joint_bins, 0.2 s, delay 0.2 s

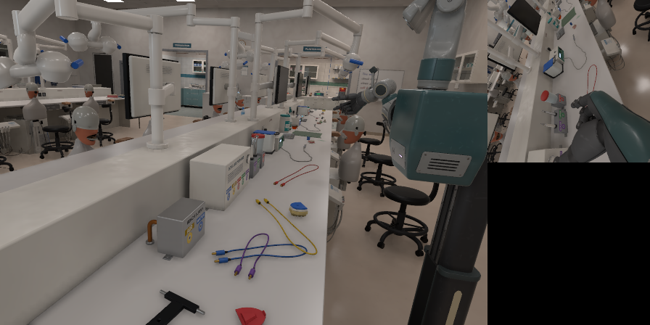R joints -38 38 99 134 62 -88 116, 233 -570 1302, 97 -6 -25, -17 -89 -43, 72, tips 15 -12 123, 16 105 124, 6 44 74, -10 40 66, -21 39 60. Torso joints 816. Base. Camera 354 854 1385, 19 -94 -27, -98 -21 6

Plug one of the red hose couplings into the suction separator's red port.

128 128 128 128 128 128 128 191 128 128 128 128 128 128 128 128 128 128 128 128 128 128 128 128 127 95 126
